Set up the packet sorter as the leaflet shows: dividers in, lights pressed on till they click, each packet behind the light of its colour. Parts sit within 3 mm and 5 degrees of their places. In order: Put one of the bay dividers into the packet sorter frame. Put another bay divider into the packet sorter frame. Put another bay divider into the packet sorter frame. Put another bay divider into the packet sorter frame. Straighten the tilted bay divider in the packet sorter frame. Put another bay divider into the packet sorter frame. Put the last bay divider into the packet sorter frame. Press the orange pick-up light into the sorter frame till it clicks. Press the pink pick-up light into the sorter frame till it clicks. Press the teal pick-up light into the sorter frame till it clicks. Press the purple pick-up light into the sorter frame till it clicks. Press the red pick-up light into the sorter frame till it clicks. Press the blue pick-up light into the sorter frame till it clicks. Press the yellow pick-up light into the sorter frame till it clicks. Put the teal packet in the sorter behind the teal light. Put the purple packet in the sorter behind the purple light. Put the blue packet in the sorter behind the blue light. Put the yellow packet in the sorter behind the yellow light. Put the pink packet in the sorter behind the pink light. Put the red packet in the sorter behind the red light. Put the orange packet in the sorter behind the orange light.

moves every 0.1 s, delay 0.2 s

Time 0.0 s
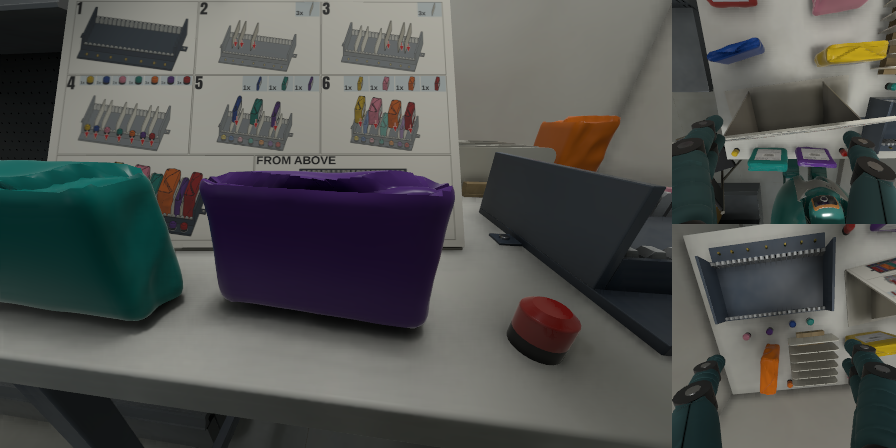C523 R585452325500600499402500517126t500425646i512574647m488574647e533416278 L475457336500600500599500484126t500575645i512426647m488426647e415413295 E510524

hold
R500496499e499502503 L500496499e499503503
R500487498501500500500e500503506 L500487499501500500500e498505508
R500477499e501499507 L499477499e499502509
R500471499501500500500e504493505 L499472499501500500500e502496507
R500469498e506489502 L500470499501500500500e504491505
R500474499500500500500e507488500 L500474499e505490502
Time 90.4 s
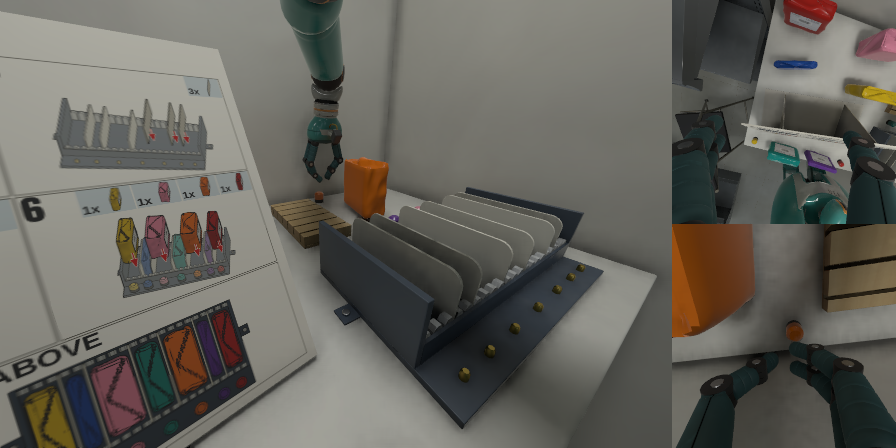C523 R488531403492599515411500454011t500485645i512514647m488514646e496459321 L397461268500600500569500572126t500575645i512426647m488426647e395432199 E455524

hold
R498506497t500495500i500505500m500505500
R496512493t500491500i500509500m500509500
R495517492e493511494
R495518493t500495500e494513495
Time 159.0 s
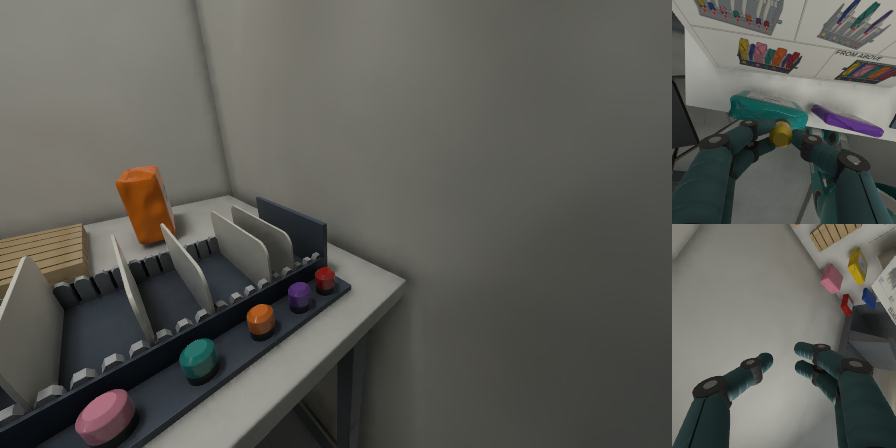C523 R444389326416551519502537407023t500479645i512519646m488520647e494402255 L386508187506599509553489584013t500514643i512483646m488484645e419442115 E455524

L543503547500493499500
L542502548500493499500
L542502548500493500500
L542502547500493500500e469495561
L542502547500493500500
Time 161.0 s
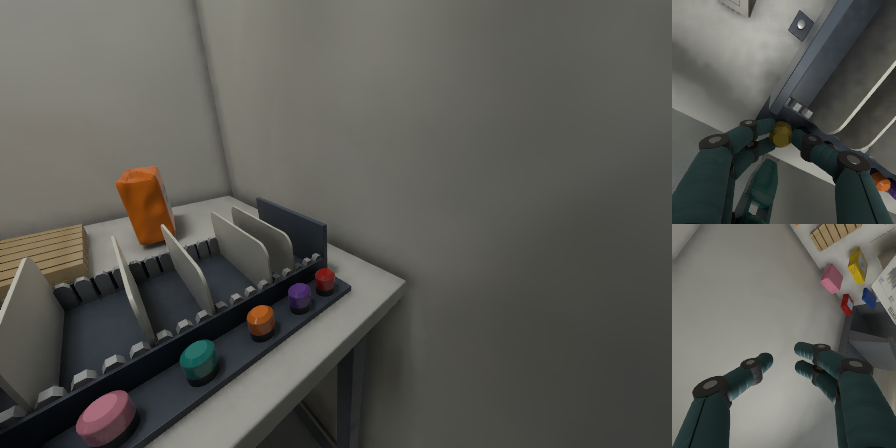C523 R444389326416551519502537407023t500479645i512519646m488520647e494402255 L446537255502600509522491597013t500514643i512483646m488484645e391452205 E455524

L500500500499500500500
L500502501497500501500
L500505501494500501500
L500505501494500501500
L500504501
L500504500
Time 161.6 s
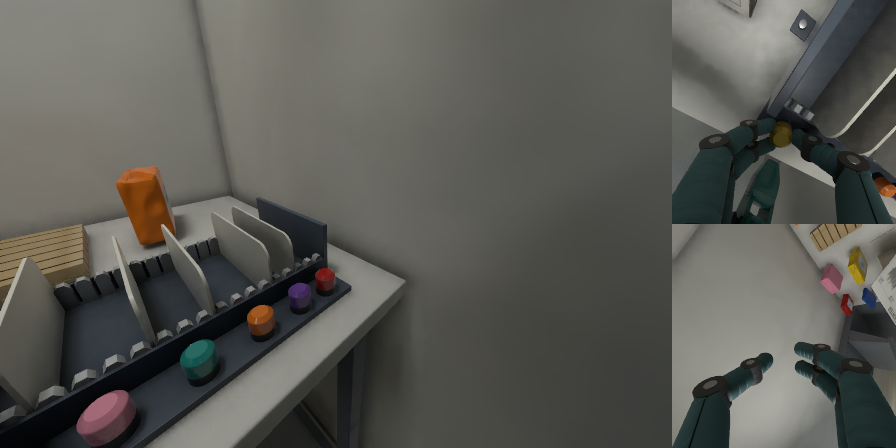C523 R444389326416551519502537407023t500479645i512519646m488520647e494402255 L446538256501600504522496597013t500515644i512484646m488484645e392453208 E455524

L500505500
L500505500
L500506500
L500506500
L500506500
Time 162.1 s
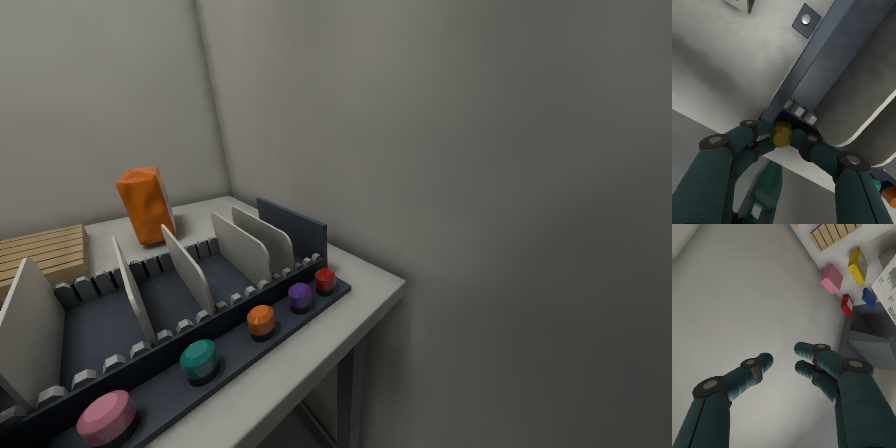C523 R444389326416551519502537407023t500479645i512519646m488520647e494402255 L446540256500600502522498597013t500515644i512484646m488484645e393454209 E455524

L499506500
L499507500
L499508500
L499500500
Lt500475486i500521491
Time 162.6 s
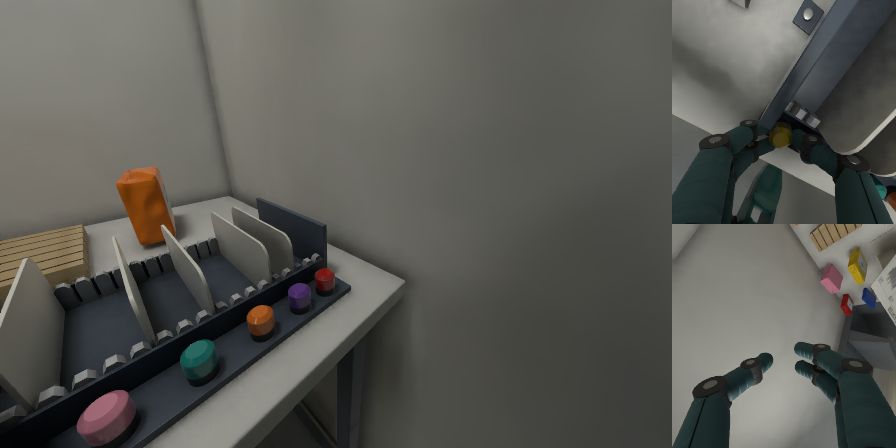C523 R444389326416551519502537407023t500479645i512519646m488520647e493402255 L446542256500600502522498597013t500514644i512484646m488484645e393456210 E455524

hold
hold
hold
hold
Lt500481491i500516494m500515494
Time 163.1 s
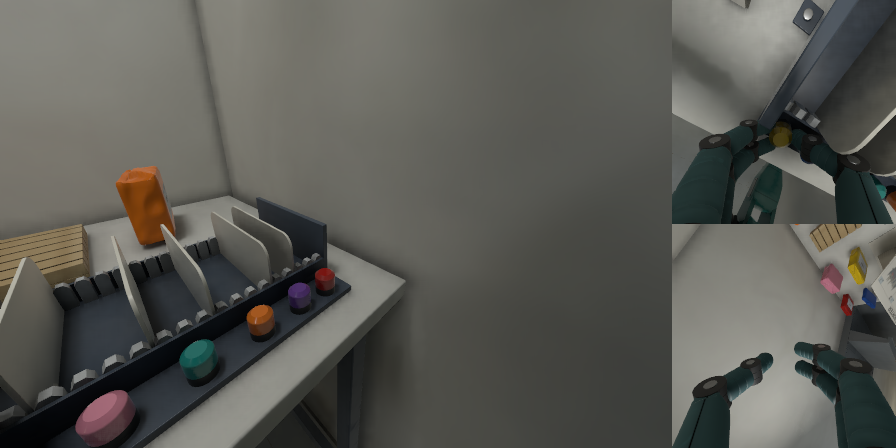C523 R444389326416551519502537407023t500479645i512519646m488520647e493402255 L446542256500600502522498597013t500514643i512483646m488484645e393456210 E455524

L499497500t500493497i500506498m500505498
L499485500t500501500i500499500m500499500
L499469500t500501500i500499500m500499500
L497452497500499500500
L493447490499497499500t500503500i500498500m500499500e499465476
L481457477500492499500t500504501m500498500
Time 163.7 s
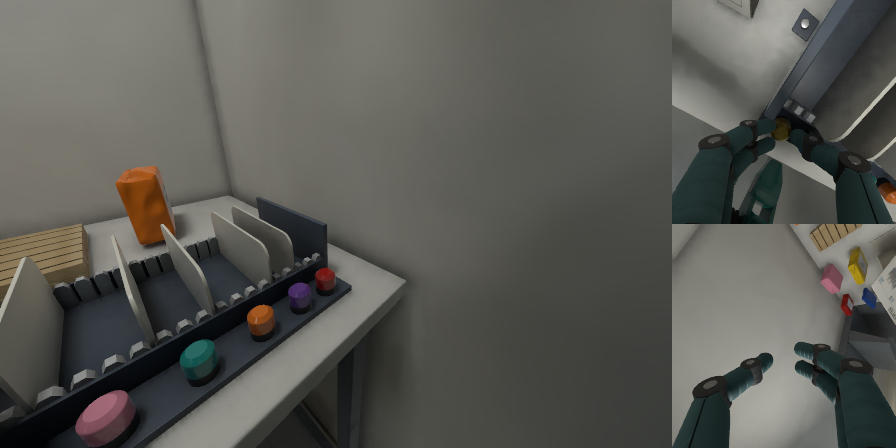C523 R444389326416551519502537407023t500479645i512519646m488520647e494402255 L446535256500600502522498597015t500515644i512483646m488483646e393452208 E455524

L469473463500487500500i500498501m500498501
L462487455499484500500t500503502m500498501
L460494453499483499500t500502501
L461497453499482499500
L461498453499482500500e512498427
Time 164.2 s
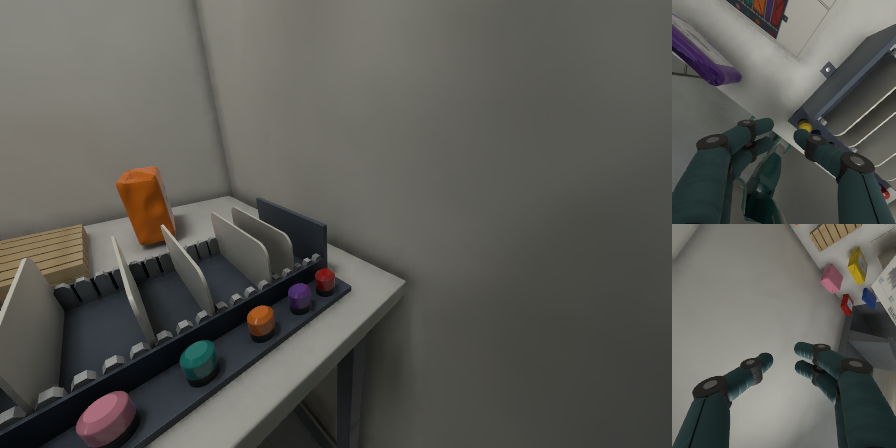C523 R444389326416551519502537407023t500479645i512519646m488520647e494402255 L434516241500600502505498600022t500520645i512480647m488481646e389440182 E455524

L460498453499482500500
L460497454499483500500
L460498453499483500500
L459498453499482500500
L459497454499482500500
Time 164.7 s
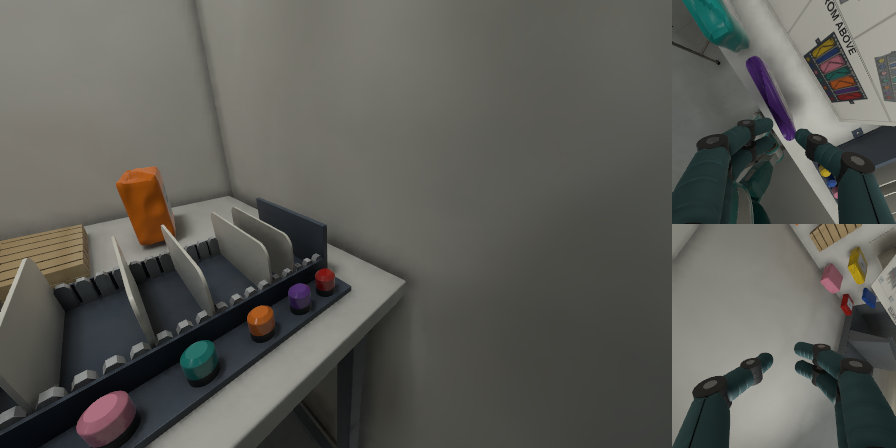C523 R444389326416551519502537407023t500479645i512519646m488520647e494402255 L412515216501600502472499596023t500521645i512480647m488481647e396441143 E455524

L460497454499483501500
L460497454499483501500
L461498456500483500500e524504476
L469501465500487500500
L479505476499491501500
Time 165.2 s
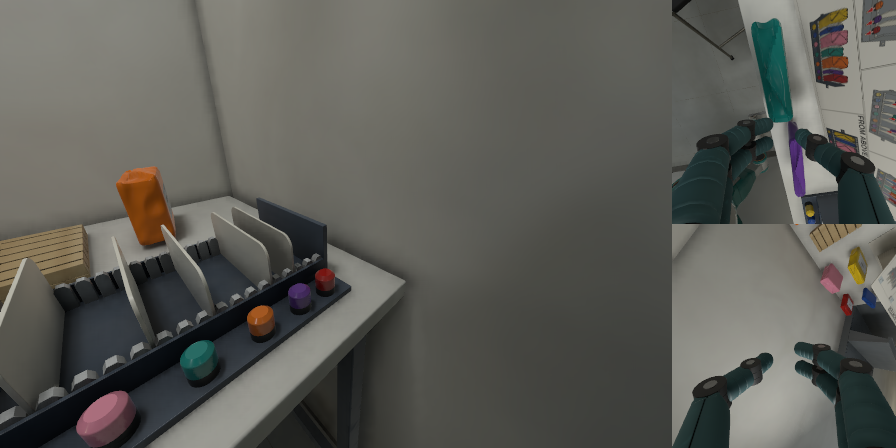C523 R444389326416551519502537407023t500479645i512519646m488520647e494402255 L390514190501600501442500582023t500521645i512480647m488481647e414442120 E455524

L490505488
L497502497
L500501500500500500500
hold
hold
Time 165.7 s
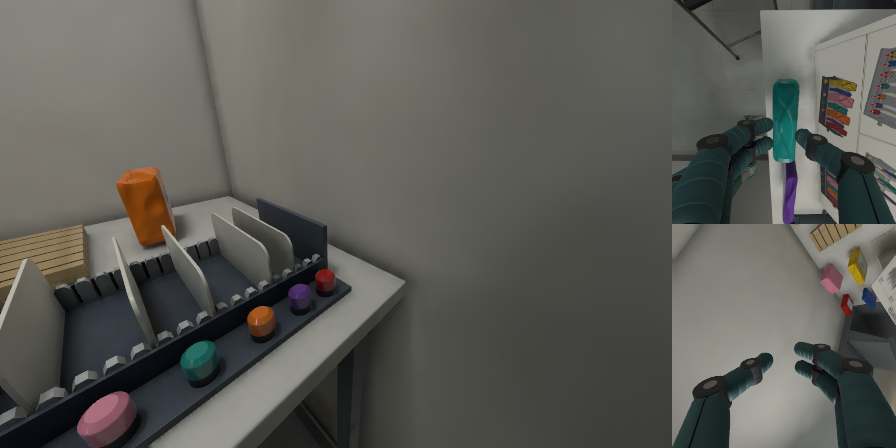C523 R444389326416551519502537407023t500479645i512519646m488520647e494402255 L381515178500600500431500572023t500521645i512480647m488481647e418443115 E455524

hold
hold
L502507503500499500500t500508500i500492500m500491500
L503514505500497501500t500514500i500486500m500486500
L504517506
L504518505500498501500
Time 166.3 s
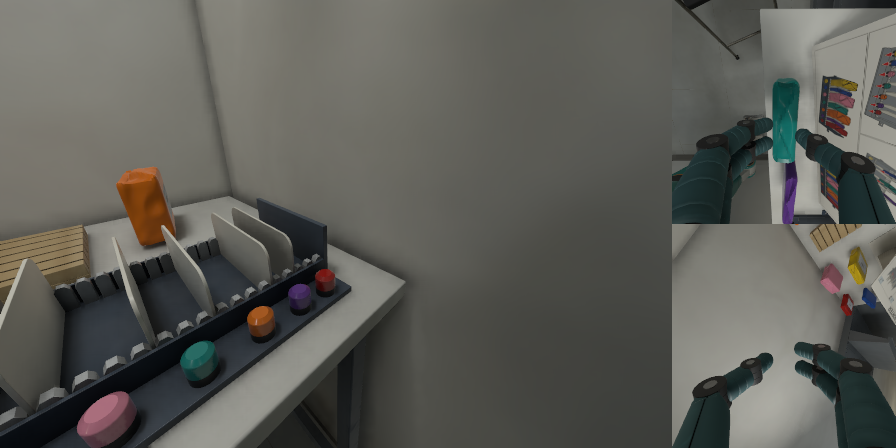C523 R444389326416551519502537407023t500479645i512519646m488520647e494402255 L381516179500600501431500572026t500522645i512479647m488479647e418443115 E455524

L502519503
L500517501
L500511500
hold
hold
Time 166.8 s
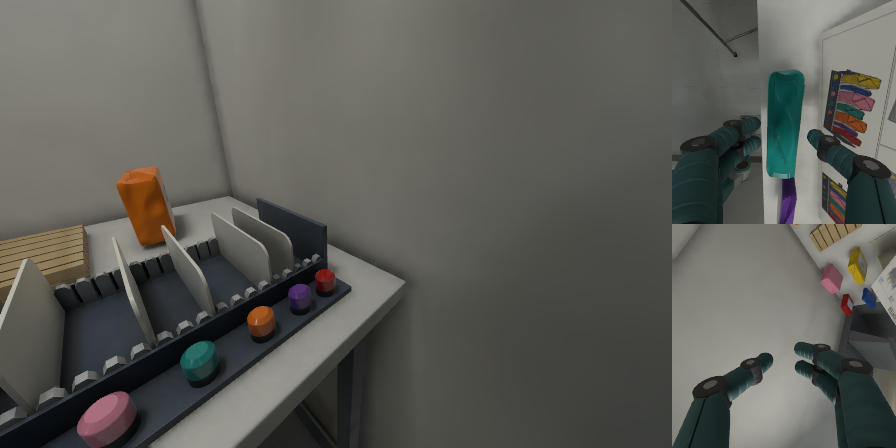C523 R444389326416551519502537407023t500479645i512519646m488520647e494402255 L382526181499600500428499570051t500535645i512466647m488467647e415443118 E455524

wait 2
Lt500492500i500509500m500508500
L500501500t500498500i500502500m500502500
Lt500490498i500508498m500508498
Lt500495500i500506500m500505500
Li500505500
